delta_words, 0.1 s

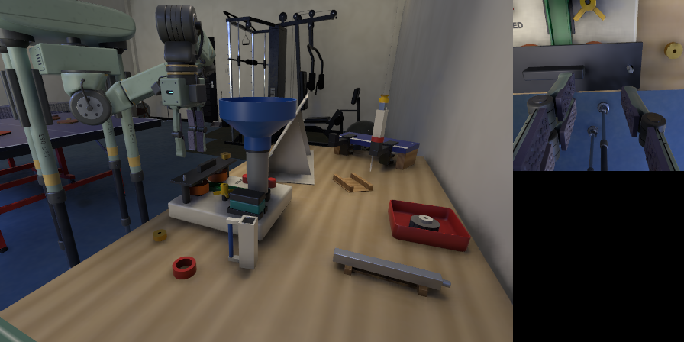R -155 143 574, 0 100 1, -45 1 -90, 43. Base. Camera 313, 0 34 94, 100 0 0

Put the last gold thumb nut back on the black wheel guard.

R left 18 down 12 near 47 tipnear 1 ccw 8 B500500500
